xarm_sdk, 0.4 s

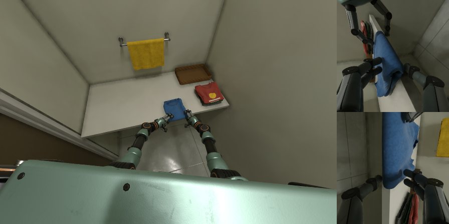R 603 -99 14, 77 43 -46, 40 23 89, 46, tips 0 -32 145, 12 31 146, -12 32 146. L 560 29 13, 64 -63 -44, -31 31 -90, 46, tips 0 32 145, 12 -31 147, -12 -31 147. Base. Head 5 57. Camera 123 6 790, 54 5 -84, 9 -100 0
right.set_servo_cartesian([603.4, -99.1, 14.1, 117.7, 0.2, 119.5])
right.set_gripper_position(311)
right.move_thumb(0.0, -32.2, 145.4)
right.move_index(11.5, 30.7, 146.4)
right.move_middle(-11.5, 31.5, 146.2)
left.set_servo_cartesian([559.5, 28.7, 12.9, -116.1, 0.1, -134.6])
left.set_gripper_position(312)
left.move_thumb(0.0, 32.2, 145.4)
left.move_index(11.5, -31.2, 146.6)
left.move_middle(-11.5, -31.3, 146.6)
base.move(0.0, 0.0, 0.0)
head.move(5.0, 57.0)

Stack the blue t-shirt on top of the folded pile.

right.set_servo_cartesian([603.3, -99.2, 14.4, 117.7, 0.2, 119.5])
right.set_gripper_position(222)
right.move_thumb(0.0, -24.3, 145.4)
right.move_index(11.5, 23.4, 146.4)
right.move_middle(-11.5, 25.5, 146.2)
left.set_servo_cartesian([559.3, 28.6, 13.1, -116.1, 0.1, -134.6])
left.set_gripper_position(216)
left.move_thumb(0.0, 24.2, 145.4)
left.move_index(11.5, -23.4, 146.6)
left.move_middle(-11.5, -23.5, 146.6)
base.move(0.1, 0.2, 0.0)
